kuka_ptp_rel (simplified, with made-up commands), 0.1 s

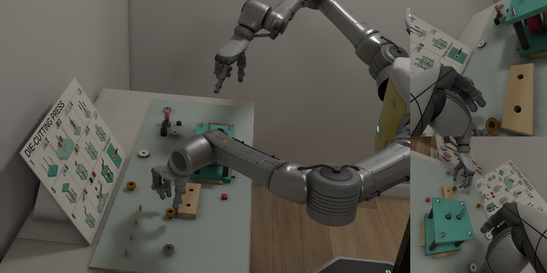R joints 104 72 -85 122 97 -49 25, 595 -126 234, 0 0 -100, 64 77 0, 68, tips 9 -7 133, 16 109 135, 7 47 80, -11 44 72. L joints 75 68 -73 95 99 -48 -9, 717 270 70, -1 0 -100, -65 76 1, 36, tips 14 -24 134, 26 -76 136, 7 -77 135, -11 -43 71. Torso joints 586. Base. Camera 562 1414 958, 6 -86 -51, -99 -10 5

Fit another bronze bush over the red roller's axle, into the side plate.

L: PTP_REL {A1 -0.29, A2 -0.33, A3 -0.09, A4 -0.26, A5 -0.25, A6 0.28, A7 -0.06}
L: GRIP(38.3)
